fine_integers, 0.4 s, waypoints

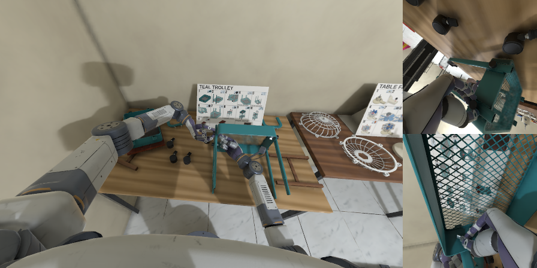R 578 -55 146, 29 84 45, 87 -5 -48, 0, tips 17 38 124, 16 52 126, 7 45 65, -10 42 58, -22 41 53. L 583 -12 161, 0 -100 0, 75 0 66, 17, tips 15 -29 125, 24 -61 126, 6 -61 125, -10 -41 66, -21 -39 60. Base. Head 5 49. Camera 128 6 678, 65 5 -76, 8 -100 0
57784,-5533,14634,-11210,-3861,-11884,0,1659,3846,12441,1649,5220,12564,680,4487,6465,-992,4230,5818,-2185,4101,5270,58275,-1166,16074,14701,6604,-6648,1722,1506,-2886,12482,2412,-6122,12632,597,-6095,12537,-987,-4062,6589,-2144,-3889,5985,0,0,0,816,8588

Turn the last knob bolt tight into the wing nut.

57792,-5510,14656,-11212,-3863,-11884,0,1620,4453,12250,1744,4467,12289,681,4486,6476,-997,4233,5827,-2154,4102,5272,58368,-1161,16072,14698,6602,-6646,154,1510,-3501,12373,2289,-5682,12497,598,-5721,12468,-993,-4096,6577,-2162,-3886,5955,0,-17,0,829,8592
